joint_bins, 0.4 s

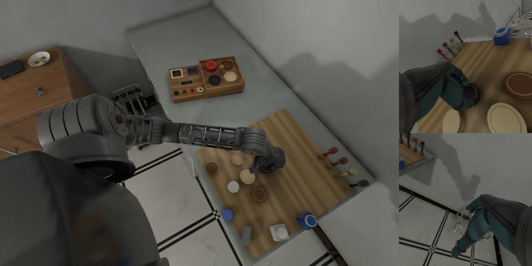R joints -54 54 47 131 58 -57 14, 368 -465 928, 0 0 -100, 100 0 0, 96, tips 15 -12 123, 21 106 124, 4 106 125, -13 107 122. L joints 6 27 -25 111 20 -66 12, 501 161 803, 2 -1 -100, -94 35 -2, 34, tips 15 -20 124, 24 -69 125, 6 -70 124, -10 -40 66. Torso joints 358. Base. Head 72 64. Camera 180 59 1501, 14 42 -90, 95 -31 0

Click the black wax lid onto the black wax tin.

128 128 129 128 128 128 128 255 128 128 128 128 128 128 128 128 128 128 128 128 126 128 127 126 127 132 128 52 128 122 127 128 131 127 128 131 127 128 128 126 127 128 128 128 128 128
